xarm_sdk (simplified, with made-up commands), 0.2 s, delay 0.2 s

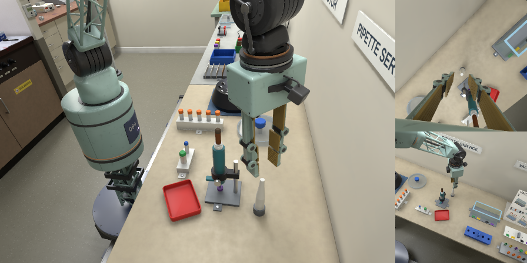R 711 -442 195, 6 1 -100, -78 -62 -5, 48. Base. Camera 678 -889 622, -20 77 -61, 98 19 -8
arm.set_servo_cartesian([710.7, -441.6, 194.7, -177.1, -1.9, -51.6])
arm.set_gripper_position(234)
base.move(0.0, 0.0, 0.0)

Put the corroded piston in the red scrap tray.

arm.set_servo_cartesian([705.3, -439.9, 240.9, -170.3, -1.9, -67.5])
base.move(0.0, -0.1, 0.0)
